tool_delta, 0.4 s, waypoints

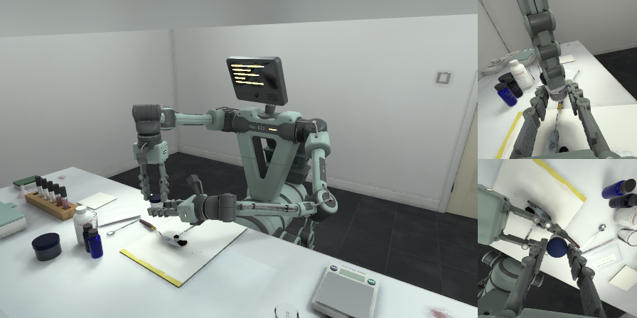R -244 388 761, 1 100 0, -98 1 20, 41. L -237 434 760, -87 26 43, 44 1 90, 34. Camera 519, 0 34 94, 100 -1 0

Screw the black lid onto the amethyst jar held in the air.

R499500505500500500487 L500500500500500500487
